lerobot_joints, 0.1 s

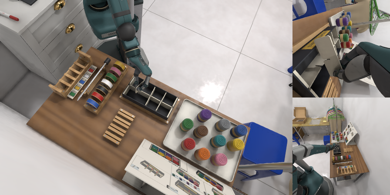R joints -93 18 114 -8 -48, 47 602 896, 43 45 -78, -63 77 10, 0, tips 17 40 124, 21 53 125, 4 52 125. Torso joints 472. Base. Camera 193 927 1632, -20 -33 -92, -93 37 7
{"j1.pos": -92.7, "j2.pos": 17.9, "j3.pos": 114.2, "j4.pos": -7.9, "j5.pos": -48.0, "grip.pos": 0, "thumb_x.pos": 16.8, "thumb_y.pos": 40.2, "thumb_z.pos": 124.1, "index_x.pos": 20.8, "index_y.pos": 53.2, "index_z.pos": 125.2, "middle_x.pos": 4.1, "middle_y.pos": 51.9, "middle_z.pos": 124.9, "t1.pos": 472.1, "forward.pos": 0.0, "left.pos": 0.0, "turn_left.pos": 0.0}

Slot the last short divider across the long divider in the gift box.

{"j1.pos": -93.1, "j2.pos": 19.3, "j3.pos": 116.8, "j4.pos": -16.7, "j5.pos": -55.7, "grip.pos": 0, "thumb_x.pos": 17.5, "thumb_y.pos": 55.3, "thumb_z.pos": 118.1, "index_x.pos": 20.1, "index_y.pos": 43.4, "index_z.pos": 121.3, "middle_x.pos": 4.7, "middle_y.pos": 45.6, "middle_z.pos": 121.8, "t1.pos": 472.1, "forward.pos": 0.2, "left.pos": 0.0, "turn_left.pos": 0.0}
